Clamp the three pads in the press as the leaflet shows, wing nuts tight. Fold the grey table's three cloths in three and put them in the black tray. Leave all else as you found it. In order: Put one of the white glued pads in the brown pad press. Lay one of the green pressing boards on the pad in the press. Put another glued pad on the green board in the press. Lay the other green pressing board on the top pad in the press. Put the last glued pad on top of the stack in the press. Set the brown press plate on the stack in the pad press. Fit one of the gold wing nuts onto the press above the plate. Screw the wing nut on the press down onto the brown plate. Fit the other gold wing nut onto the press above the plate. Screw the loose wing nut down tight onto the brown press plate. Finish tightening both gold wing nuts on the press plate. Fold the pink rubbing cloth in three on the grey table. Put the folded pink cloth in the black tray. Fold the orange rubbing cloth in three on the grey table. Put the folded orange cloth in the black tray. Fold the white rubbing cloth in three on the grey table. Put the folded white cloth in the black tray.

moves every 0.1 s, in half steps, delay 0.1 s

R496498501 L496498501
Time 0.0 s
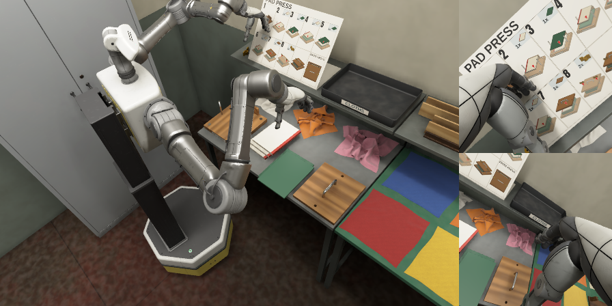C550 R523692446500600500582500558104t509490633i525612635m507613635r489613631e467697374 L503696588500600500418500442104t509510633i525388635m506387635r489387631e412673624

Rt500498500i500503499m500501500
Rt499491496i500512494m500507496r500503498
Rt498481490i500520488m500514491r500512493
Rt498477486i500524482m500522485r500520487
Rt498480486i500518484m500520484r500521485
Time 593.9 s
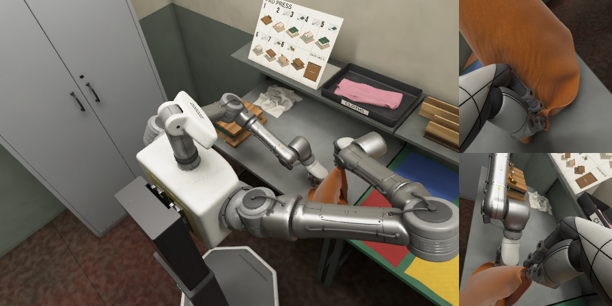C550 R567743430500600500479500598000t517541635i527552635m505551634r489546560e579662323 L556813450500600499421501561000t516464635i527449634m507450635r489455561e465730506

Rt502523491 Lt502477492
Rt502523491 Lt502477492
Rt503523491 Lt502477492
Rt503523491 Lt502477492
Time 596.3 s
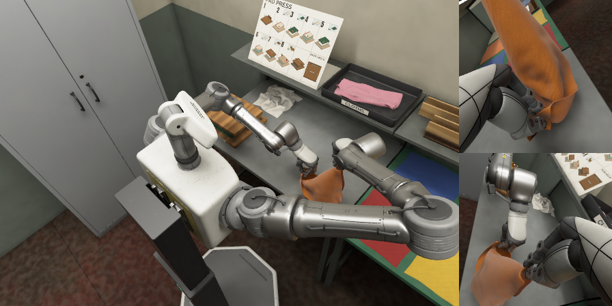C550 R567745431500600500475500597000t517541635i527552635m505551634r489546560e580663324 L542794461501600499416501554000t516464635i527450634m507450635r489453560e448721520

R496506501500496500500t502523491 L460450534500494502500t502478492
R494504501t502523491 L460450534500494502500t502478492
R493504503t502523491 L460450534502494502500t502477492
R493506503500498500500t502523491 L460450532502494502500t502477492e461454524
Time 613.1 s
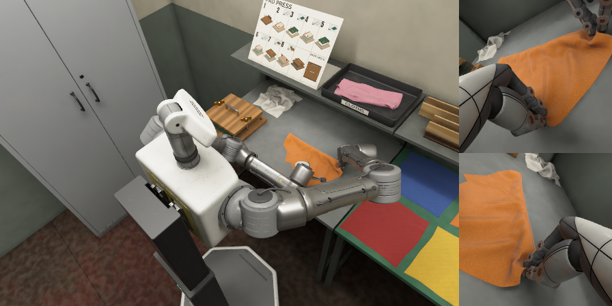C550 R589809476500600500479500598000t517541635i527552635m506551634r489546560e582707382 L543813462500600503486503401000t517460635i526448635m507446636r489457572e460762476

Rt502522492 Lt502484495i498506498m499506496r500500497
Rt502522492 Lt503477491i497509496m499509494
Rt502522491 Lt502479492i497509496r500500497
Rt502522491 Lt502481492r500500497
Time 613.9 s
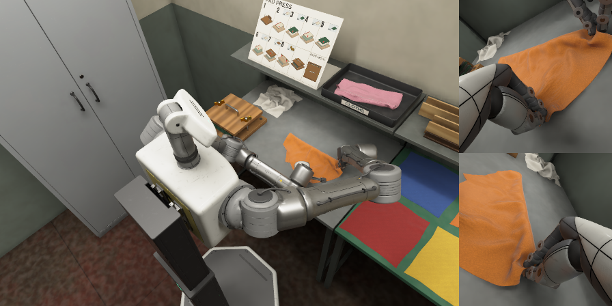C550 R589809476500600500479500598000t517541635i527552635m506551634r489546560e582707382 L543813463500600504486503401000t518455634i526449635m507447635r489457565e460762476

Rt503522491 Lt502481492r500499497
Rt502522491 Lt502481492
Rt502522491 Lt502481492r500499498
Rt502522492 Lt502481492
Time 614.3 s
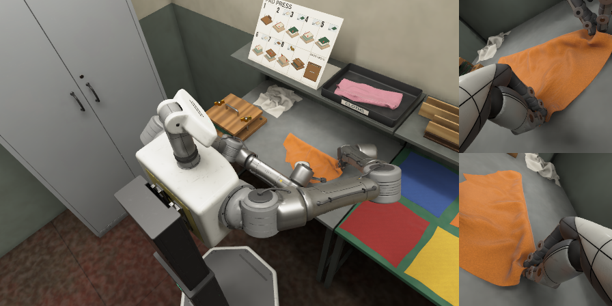C550 R589809476500600500479500598000t517541635i527552635m506551634r489546560e582707382 L543813463500600504486504401000t518455634i526449635m507447635r489455561e460762476

Rt502522492 Lt502481492r500498499
Rt502522492 Lt502481492
Rt503522492 Lt502481492
Rt502522491 Lt502481492
Rt502522491 Lt502481492
Rt502522491 Lt502481492
Rt502522492 Lt502481492
Rt502522492 Lt502481492
Rt502522492 Lt502481492
Rt503522491 Lt502481492
Rt502522491 Lt502481492
Rt502522491 Lt502481492
Rt502522492 Lt502482493i496508497m499508496
Rt502522492 L498500502t500494497i500498500m500497499r500501502
Rt502522492 L498496502t497514500i502482502m501480501r500503507
Rt503523491 L496494501498500500500t496524501i502468501m500475501r500502507
Rt502522491 L496492501t495529501i500475500m500472501r500501506
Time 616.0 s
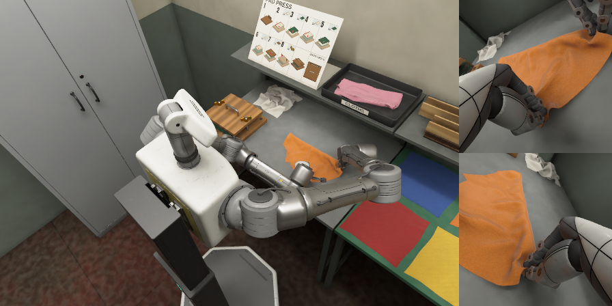C550 R589809476500600500479500598000t517541635i527552635m506551634r489546560e582707382 L543813463500600503486503401007t517460633i527439636m507436635r489456565e460762476

Rt502522491 L496490501t497518500i498483499m500484500r500500505
Rt502522492 L498490502t499507500m500493500
Rt502522492 L499490504t500501500
Rt502522492 L501492508
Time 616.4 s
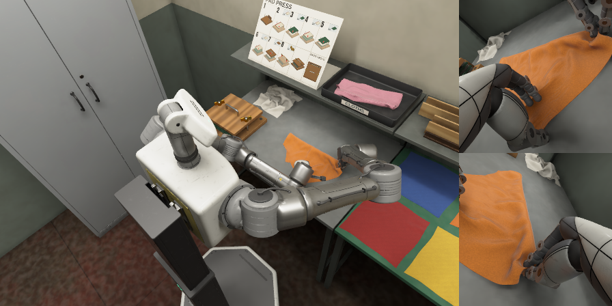C550 R589809476500600500478500598000t517541635i527552635m506551634r489546560e582707382 L542812463500600503486503401052t513483634i526415636m507415635r489456571e460762477

Rt502522491 L500492510
Rt502522491 L500494510
Rt502522491 L498496510
Rt502522492 L499498508
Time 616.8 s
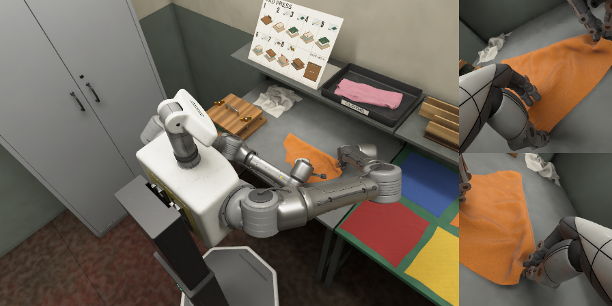C550 R589809476500600500479500598000t517541635i527552635m506551634r489546560e582707382 L543810465500600503486503401052t513483634i526415636m507415635r489456571e460761478

Rt502522492 L499498506
Rt502522492 L497498504
Rt503522491
Rt502522491
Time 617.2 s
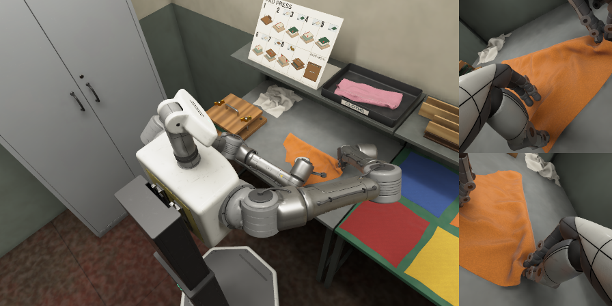C550 R589809476500600500479500598000t517541635i527552635m506551634r489546560e582707382 L543810466500600503486503401052t513483634i526415636m507415635r489456571e460761479

Rt502522491 L498498502
Rt502522492
Rt502522492
Rt502522492
Rt503523491 L496500499500498500500
Rt502522491 L492500497500496500500
Rt502522491 L489502492500492500500
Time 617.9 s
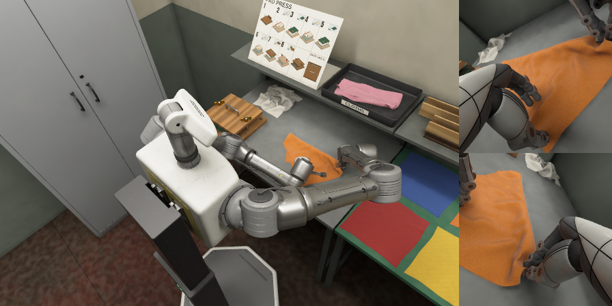C550 R589809476500600500479500598000t517541635i527552635m506551634r489546560e582707382 L543811466500600503487503401052t513483634i526415636m507415635r489456571e460761478

Rt502522492 L489504492
Rt502522492 L491508494500494500500
Rt502522492 L494508497
Rt502522491 L498510500
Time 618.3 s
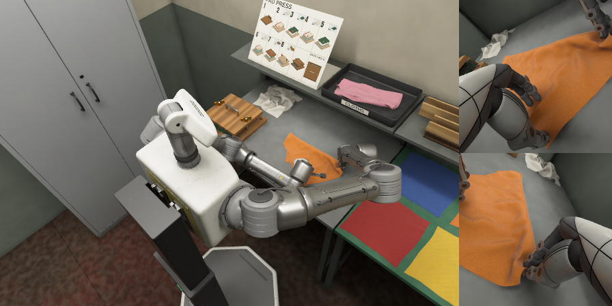C550 R589809476500600500479500598000t517541635i527552635m506551634r489546560e582707382 L541812465500600503492502400052t513483634i526415636m507415635r489456571e459763476

Rt502522491 L498508500
Rt502522491 L496506499
Rt502522492
Rt502522492
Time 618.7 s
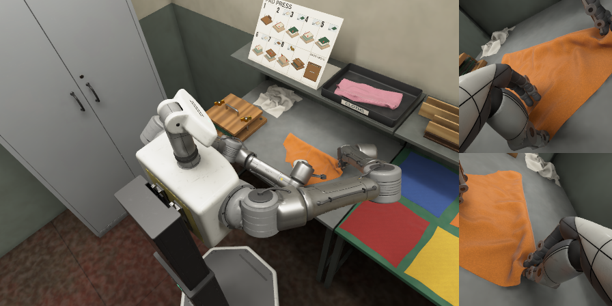C550 R589809476500600500479500598000t517541635i527552635m506551634r489546560e582707382 L541813465500600502492502400051t513482634i526415636m507415635r489456571e459763476

Rt502522492 L498504502t500501500
Rt503522491
Rt502522491 Lt500498500i500503500m500502500
Rt502522491 Lt501495500i500506500m500505500
Rt502522492 Lm500505500
Rt502522492 Li500506500m500505500
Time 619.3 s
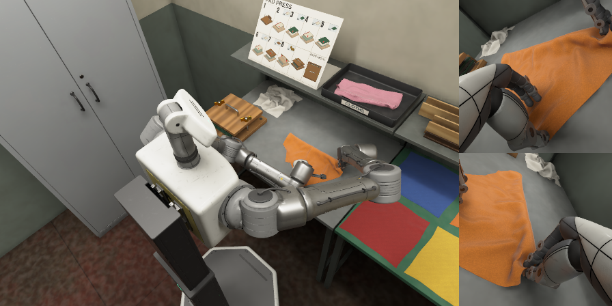C550 R589809476500600500479500598000t517541635i527552635m506551634r489546560e582707382 L542813465500600502492502400046t513481634i526419636m507419635r489456571e459763476

Rt502522492 Lt501496500i500506500m500505500
Rt503523491 Li500507500m500505500
Rt502522491 Lt501496500i500507499m500505500
Rt502522491 Lt501496500i500507499m500505500
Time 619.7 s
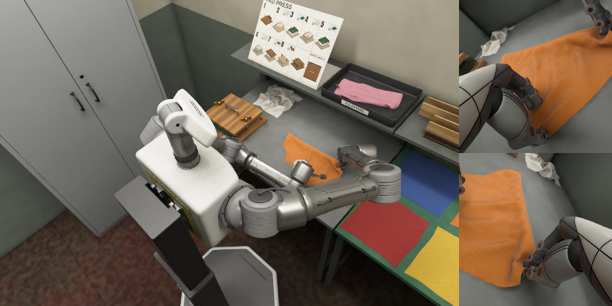C550 R589809476500600500479500598000t517541635i527552635m506551634r489546560e582707382 L542813465500600502492502400038t514479634i526425636m507424635r489456571e459763476

Rt502522492 Lt501495500i500506500m500505500
Rt502522492 Lm500505500
Rt502522492 Lt501495500i500505500m500505500
Rt502522491 Lt501495500i500506500m500505500
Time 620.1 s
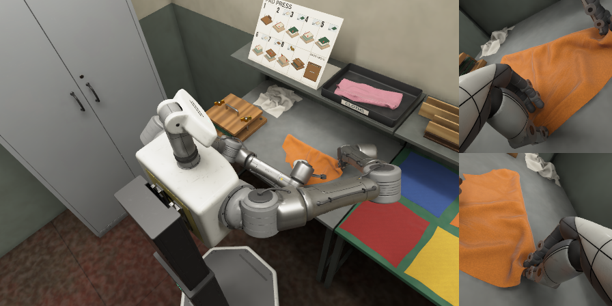C550 R589809476500600500479500598000t517541635i527552635m506551634r489546560e582707382 L542813465500600502492502400028t514476634i526433636m507431635r489456571e459763476

Rt502522491 Lt501495500i500506500m500505500
Rt502522491 Lt501495500i500506500m500505500
Rt502522492 Lt501495500i500507500m500505500
Rt502522492 Lt501495500i500507499m500506499
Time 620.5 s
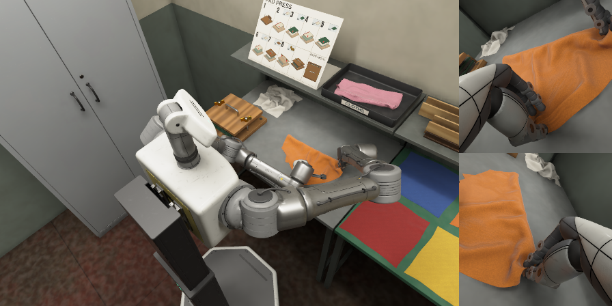C550 R589809476500600500479500598000t517541635i527552635m506551634r489546560e582707382 L542813465500600502492502400017t515472634i526440636m507437636r489456571e459763476

Rt502522492 Lt501494500i499507499m500506500
Rt503522491 Lt501494500i499506499m500505500
Rt502522491 Lt501494500m500505500
Rt502522491 Lt501493500m500505500
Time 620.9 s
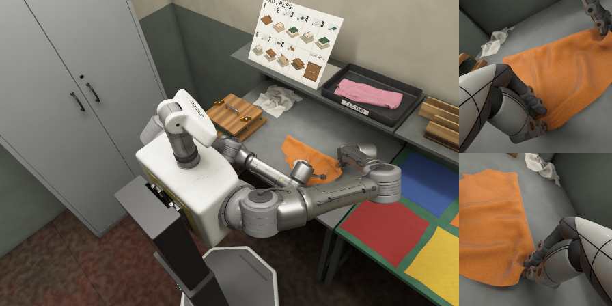C550 R589809476500600500479500598000t517541635i527552635m506551634r489546560e582707382 L542813465500600502492502400006t516468635i526447635m507444636r489456571e459763476

Rt502522492 Lt501493500m500504500
Rt502522492 L496506501500500500500t501494499i500501500m500502499
Rt502522492 Lt502486496i499505498m499506497r500500498
Rt503523491 Lt502479493i497509497m499510495r500500497
Rt502522491 Lt503477492i497509496m499511494r500500497
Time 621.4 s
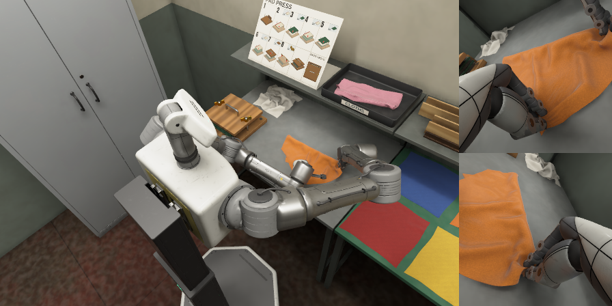C550 R589809476500600500479500598000t517541635i527552635m506551634r489546560e582707382 L542813465500600502492502400000t516464635i526449635m507447636r489456571e459763476

Rt502522491 Lt502478492r500500497
Rt502522492 Lt502478492r500500497
Rt502522492 Lt502478492r500500497
Rt502522492 Lt502478492r500499497
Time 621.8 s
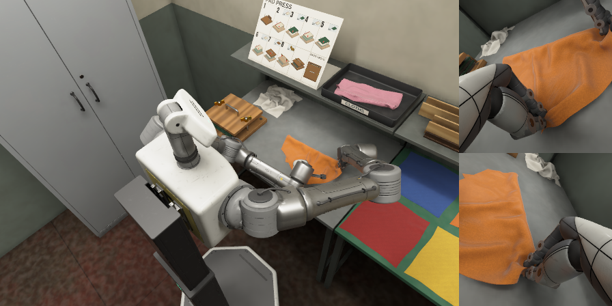C550 R589809476500600500479500598000t517541635i527552635m506551634r489546560e582707382 L541813465500600502492502400000t516463634i525451634m508448636r489456567e459763476

Rt502522491 Lt502478492r500499497
Rt502522491 Lt502478492r500499497
Rt502522491 Lt502478492r500499497
Rt502522492 Lt502478492
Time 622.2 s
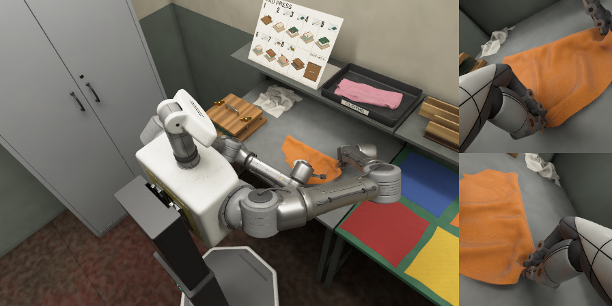C550 R589809476500600500479500598000t517541635i527552635m506551634r489546560e582707382 L541813465500600502492502400000t516463634i525451634m508448636r489455562e459763476

Rt502522492 Lt502478492r500499498
Rt502522492 Lt502478492
Rt503522491 Lt502478492
Rt502522491 Lt502478492
Rt502522491 Lt502478492
Rt502522492 Lt502478492
Rt502522492 Lt502478492
Rt502522492 Lt502478492
Rt503523491 Lt502478492
Rt502522491 Lt502478492
Rt502522491 Lt502478492
Rt502522492 Lt502478492
Rt502522492 Lt502478492
Rt502522492 Lt502478492
Rt502522491 Lt502478492
Rt502522491 Lt502478492
Rt502522491 Lt502478492
Rt502522492 Lt502478492
Rt502522492 Lt502478492
Rt502522492 Lt502478492
R496492499t503522491 L496500501500502500500t502478492
R494486499t502522491 L495492503t502478492
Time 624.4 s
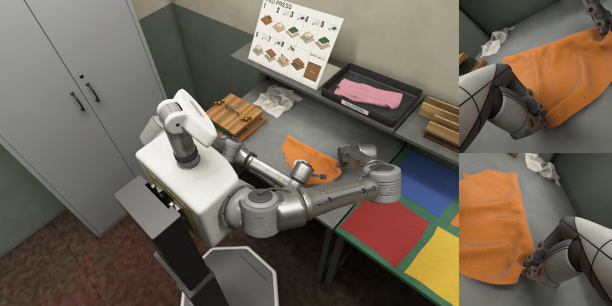C550 R589809476500600500479500598000t517541635i527552635m506551634r489546560e582707382 L541813465500600502492502400000t516463634i525451634m508448636r489454560e459763476

R494480497t502522491 L493484505500504500500t502478492e499490518
R492476497t502522492 L491478505498506500500t502478492
R491472494t502522492 L489472506498508500500t502478492
R491468494t502522492 L489470506498508500500t502478492
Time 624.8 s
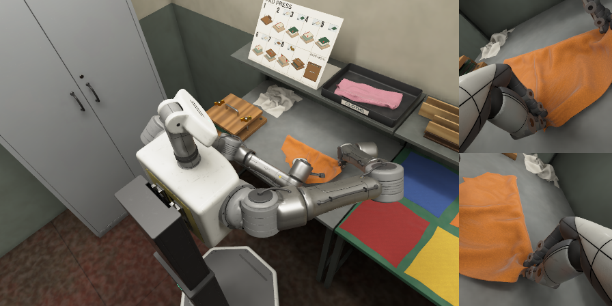C550 R588805476500600500479500598000t517541635i527552635m506551634r489546560e583703380 L540810466500600501488501401000t516463634i525451634m509448635r489454560e458762480

R491468494t503523491 L491468507498506500500t502478492
R491472494t502522491 L491472507498506500500t502478492
R490474496t502522491e502480500 L491474507498506502500t502478492
R490476496t502522492 L491478505500506502500t502478492
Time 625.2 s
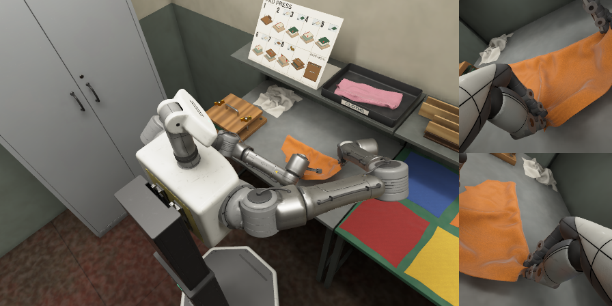C550 R587799474500600500479500598000t517541635i527552635m506551634r489546560e584698378 L539804467500600500483500401000t516462634i525451634m509448635r489454560e456760483

R492484497t502522492 L493484503t502478493
Rt502522492 Lt502478493
R496498499t503522491 Lt502478492
Rt502522491 Lt502478492m497511494
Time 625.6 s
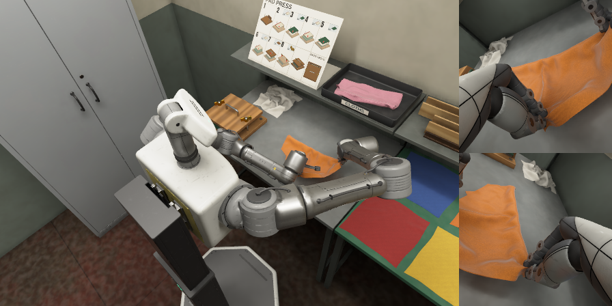C550 R587797474500600500479500598000t517541635i527552635m506551634r489546560e585696378 L538802468499600500481500402000t516462635i526451634m509448636r489454560e456760484

Rt502522491 Lt502478492
Rt502522492 Lt502478492
R494490497500502500500t502522492 L494492501500504500500t502478492
R491482494500504500500t502522492 L491484505500508500500t502478492
R488470490500506498500t503523491 L488472508498514500500t502478492
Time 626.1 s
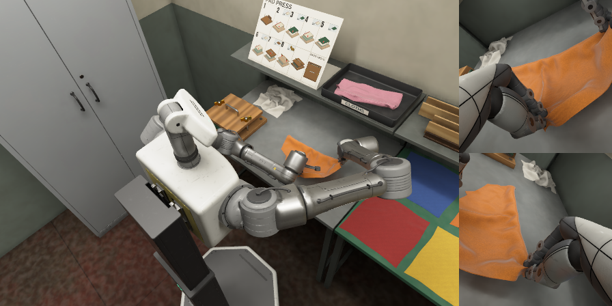C550 R587797474499600500479500598000t517541635i527552635m506551634r489546560e585696378 L538801468499600500480500402000t516462635i526451634m508448636r489454560e456760485

R484464485500508498500t503522491 L486464512498518500500t502478492
R480456485500510500500t502522491 L482456513500522500500t502478492e482476544
R479450482500512502500t502522491 L481450515500524498500t502478492e481472550
R477444480500514500500t502523492 L481446517500526500500t502478492
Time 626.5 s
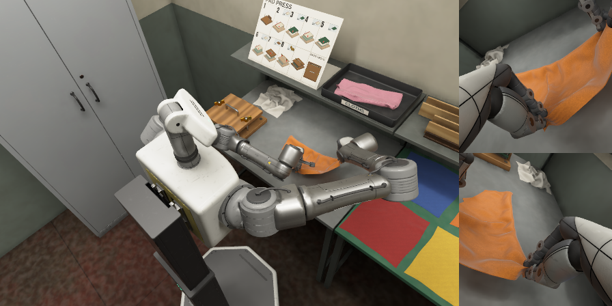C550 R584788471500600500485500599000t517541635i527552635m506551634r489546560e587691370 L535793470499600500466500406000t516462635i526451634m508448636r489454560e452755494

R477444478500516500500t503523492 L481444519500528500500t502478492
R477442478500516500500t503523492 L481442517500528500500t502478492
R475442480500514500500t503523491 L481442517498526500500t502478492
R475442480500514500500t503523491 L481444515498524500500t502478492e481464541
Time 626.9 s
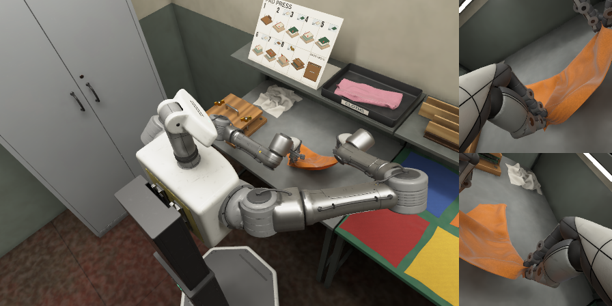C550 R581778467500600500495500600000t517541635i527553635m506551635r489546560e588690362 L532783473500600500450500413000t516462635i526451634m508448636r489454560e448751501

R475444480500516502500t503523491 L483442515500522500500t502478492e485460540
R477444480500516502500t503523491 L483442515500522500500t502478492
R475444480500516500500t503523491 L484444513500520502500t502478492
R475442480500516500500t503523491e499472482 L486444512500518500500t502478492
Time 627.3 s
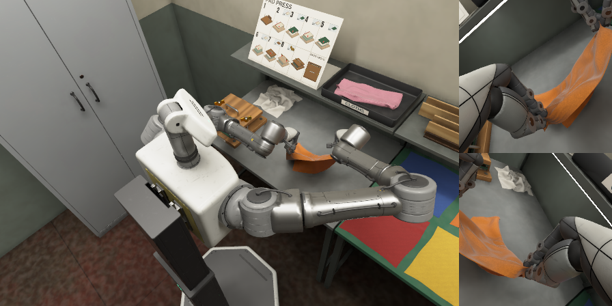C550 R576765463500600500508500600000t517541635i527553635m506551635r489546560e588685354 L528770477500600500435500424000t516462635i526451634m508448636r489454560e443742511

R475442480500516500500t503523491 L488442512500518500500t502478492
R475442482498518500500t503523491 L487444514500518500500t502478492
R473444481498518500500t503523491 L487444514498518500500t502478492
R473444481498518500500t503523491 L488444512498516500500t502478492
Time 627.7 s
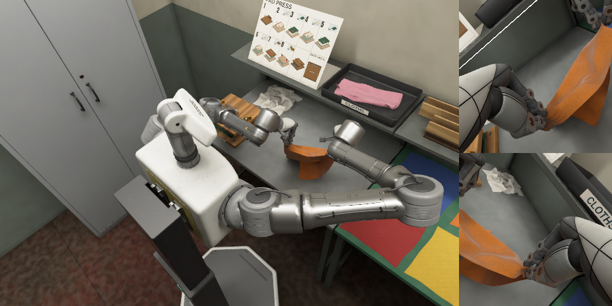C550 R571753459500600500521500598000t517541635i527553635m506551634r489546560e588680350 L526759480500600500426500433000t516462635i526451634m508448635r489454560e441736516

R473442481500518500500t503523491 L488444512500516500500t502478492e492460525
R471444481500518500500t503523491 L488444510500516500500t502478492e492458525
R470444483500518502500t503523491 L490444511500514500500t502478492
R472448483498518502500t503523491 L492448511500514500500t502478492
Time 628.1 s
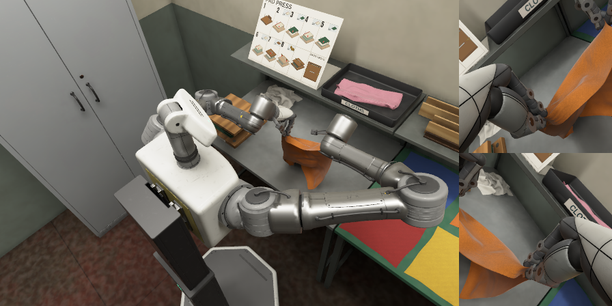C550 R566742455500600501533499594000t517541635i527553635m506551634r489546560e587674347 L524748482500600500419500442000t516462635i526451634m508448635r489454560e439728521

R474450484498518500500t503523491e495466505 L492452511500512500500t502478492
R476456486498516500500t503523491e495468507 L492456509500510500500t502478492
R478460488498514500500t503523491e494470509 L495458507500508500500t502478492
R479464490500512500500t503523491 L495464505500506500500t502478492
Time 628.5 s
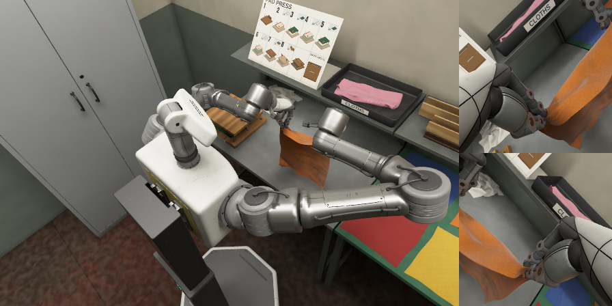C550 R561732452500600500545500589000t517541635i527553635m506551634r489546560e586668347 L523738484500600500414500449000t516462635i526451634m508448635r489454560e438722524

R481468491500510500500t503523491 L495468503500506500500t502478492
R484474489498510500500t503523491 L495474503t502478492
R487478492498508500500t503523491 L497478504500504500500t502478492
R490484496t503523491 L497486504t502478492
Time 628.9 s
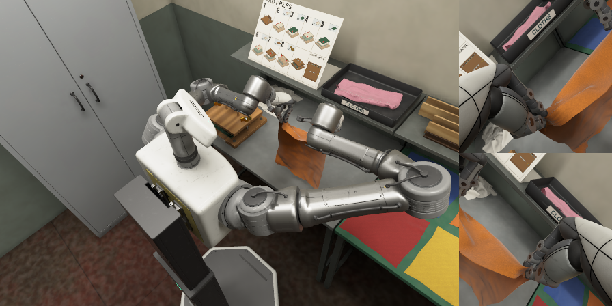C550 R558727450500600500551500586000t517541635i527553635m506551634r489546560e585665348 L523733485500600500412500452000t516462635i526451634m508448635r489454560e438719525

R494492499500502500500t503523491 L498492502t502478492
Rt503523491 Lt502478492
Rt503523491 Lt502478492
Rt503523491 Lt502478492
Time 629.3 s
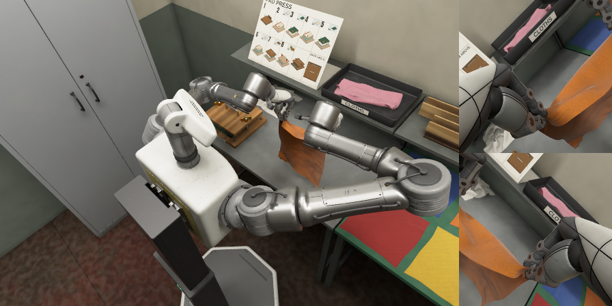C550 R557725450500600500553500585000t517541635i527553635m506551634r489546560e585664348 L523731486500600500412500453000t516462635i526451634m508448635r489454560e438718525

Rt503523491 Lt502478492
Rt503523491 L496498497t502478492
Rt503523491 Lt502478492
Rt503523491 L496500497t502478492
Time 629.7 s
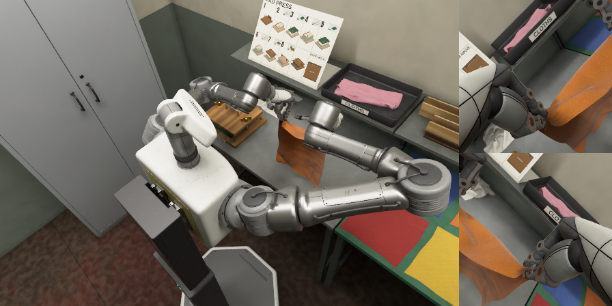C550 R557725450500600500553500585000t517541635i527553635m506551634r489546560e585664348 L523731485500600500412500453000t516462635i526451634m508448635r489454560e438718525

Rt503523491 Lt502478492
Rt503523491 L498498498t502478492
Rt503523491 Lt502478492
Rt503523491 Lt502478492
